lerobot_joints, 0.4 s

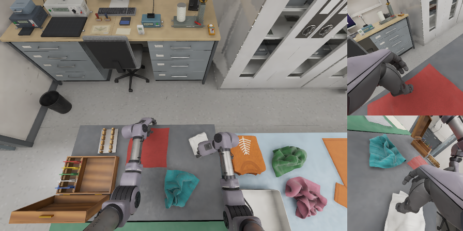R joints -1 2 93 39 -99 -98, 341 -188 876, 0 1 -100, -21 98 0, 36, tips 15 11 125, 24 81 126, 5 43 75, -11 40 66, -27 37 60. L joints 13 -7 70 20 -51 -17, 527 128 862, -8 -28 -96, -97 25 1, 40, tips 15 -19 124, 23 -74 125, 5 -74 125, -11 -40 67, -27 -38 59. Torso joints 647. Base. Camera 220 -2 1737, 41 -1 -91, -3 -100 0
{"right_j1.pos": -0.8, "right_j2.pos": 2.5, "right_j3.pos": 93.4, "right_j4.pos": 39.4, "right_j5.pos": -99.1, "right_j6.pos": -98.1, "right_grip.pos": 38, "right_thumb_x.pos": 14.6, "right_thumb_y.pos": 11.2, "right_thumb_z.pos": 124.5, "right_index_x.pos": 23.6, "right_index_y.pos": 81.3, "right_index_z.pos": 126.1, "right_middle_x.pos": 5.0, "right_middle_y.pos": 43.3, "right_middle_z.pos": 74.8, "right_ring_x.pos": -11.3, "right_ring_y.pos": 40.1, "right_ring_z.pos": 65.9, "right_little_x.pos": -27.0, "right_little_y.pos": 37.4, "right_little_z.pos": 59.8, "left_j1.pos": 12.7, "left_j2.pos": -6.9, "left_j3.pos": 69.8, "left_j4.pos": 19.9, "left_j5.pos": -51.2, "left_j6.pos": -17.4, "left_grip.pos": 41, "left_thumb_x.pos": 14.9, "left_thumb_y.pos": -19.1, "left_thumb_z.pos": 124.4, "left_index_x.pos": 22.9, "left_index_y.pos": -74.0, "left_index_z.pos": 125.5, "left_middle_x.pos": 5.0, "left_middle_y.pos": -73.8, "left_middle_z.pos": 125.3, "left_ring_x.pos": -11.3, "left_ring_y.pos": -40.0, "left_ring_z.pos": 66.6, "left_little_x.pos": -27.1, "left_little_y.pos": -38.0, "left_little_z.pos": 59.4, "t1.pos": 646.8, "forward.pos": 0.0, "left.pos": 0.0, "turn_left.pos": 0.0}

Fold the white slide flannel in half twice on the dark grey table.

{"right_j1.pos": 0.3, "right_j2.pos": 1.8, "right_j3.pos": 89.8, "right_j4.pos": 38.3, "right_j5.pos": -98.4, "right_j6.pos": -101.4, "right_grip.pos": 20, "right_thumb_x.pos": 14.8, "right_thumb_y.pos": 21.7, "right_thumb_z.pos": 124.5, "right_index_x.pos": 22.0, "right_index_y.pos": 67.6, "right_index_z.pos": 125.1, "right_middle_x.pos": 5.0, "right_middle_y.pos": 43.1, "right_middle_z.pos": 75.0, "right_ring_x.pos": -11.5, "right_ring_y.pos": 39.6, "right_ring_z.pos": 66.4, "right_little_x.pos": -27.5, "right_little_y.pos": 37.3, "right_little_z.pos": 59.8, "left_j1.pos": 12.7, "left_j2.pos": -6.9, "left_j3.pos": 69.8, "left_j4.pos": 19.9, "left_j5.pos": -51.2, "left_j6.pos": -17.4, "left_grip.pos": 41, "left_thumb_x.pos": 14.8, "left_thumb_y.pos": -19.3, "left_thumb_z.pos": 124.4, "left_index_x.pos": 23.0, "left_index_y.pos": -74.0, "left_index_z.pos": 125.4, "left_middle_x.pos": 5.0, "left_middle_y.pos": -73.7, "left_middle_z.pos": 125.3, "left_ring_x.pos": -11.3, "left_ring_y.pos": -39.3, "left_ring_z.pos": 66.0, "left_little_x.pos": -26.9, "left_little_y.pos": -38.0, "left_little_z.pos": 59.5, "t1.pos": 646.8, "forward.pos": -0.1, "left.pos": -0.2, "turn_left.pos": 0.0}
